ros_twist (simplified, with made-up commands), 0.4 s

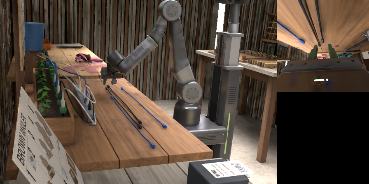R 445 -240 856, 0 -71 -71, 100 1 0, 36. Base. Camera 843 1543 1275, -30 -92 -25, -95 30 5

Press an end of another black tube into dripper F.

twist: {linear: {x: -0.001, y: -0.041, z: -0.018}, angular: {x: 0.00, y: 0.00, z: 0.00}}
gripper: {position: 0.022}
cmd_vel: {linear: {x: 0.000, y: 0.000}, angular: {z: 0.000}}
